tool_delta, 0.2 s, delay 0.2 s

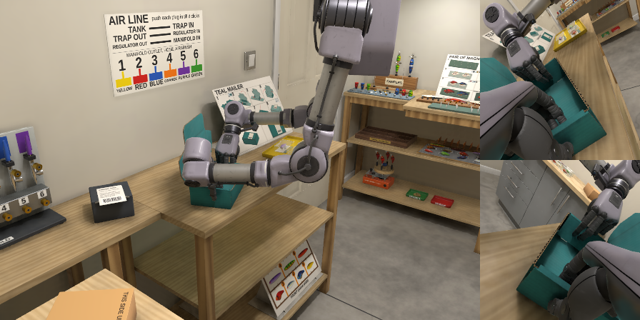R -32 600 1351, -1 100 -2, -26 -2 -97, 3, tips 15 33 124, 21 51 125, 5 52 124, -12 43 55, -28 40 51. L -80 592 1157, 2 100 7, -21 8 -98, 25, tips 15 -30 124, 22 -69 125, 5 -70 125, -11 -41 62, -27 -38 56. Base. Camera 638, 0 38 93, 100 0 0

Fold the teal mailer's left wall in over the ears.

R500499501500500500497t504532485i499484492m500486492r500500501l500500500 L499501500500500500479t501487497i499509498m500507499r500500499l500500499 B500500500
